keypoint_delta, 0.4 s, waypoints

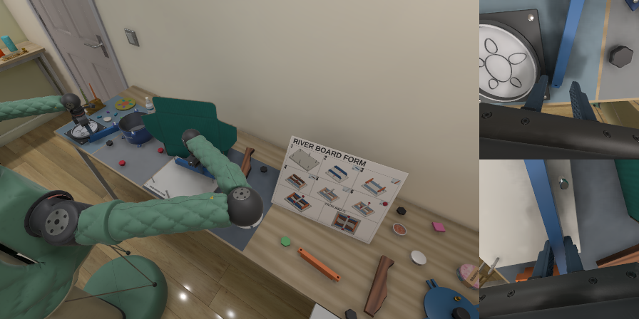R -192 956 773, 15 98 -10, 54 0 84, 17. L -914 959 1088, 0 100 0, 64 0 -77, 36. Base. Camera 1039, -1 75 66, 100 1 0

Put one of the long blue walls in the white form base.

R502497499506501516488501488 L500501501 B500500500
